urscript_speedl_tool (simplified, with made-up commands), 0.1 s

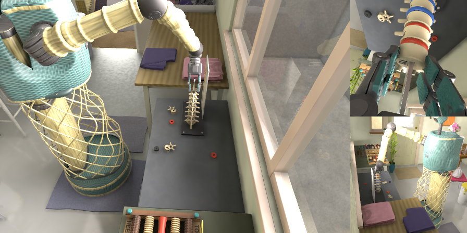R 113 843 1034, -3 77 -64, 100 0 -4, 40. Base. Camera 1171, 0 72 69, 100 0 0

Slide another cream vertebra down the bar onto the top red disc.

speedl(in_tool([-0.005, 0.000, 0.003, 0.00, 0.00, 0.00]), a=5)
rq_move(129)
set_base([0.000, 0.000, 0.00])
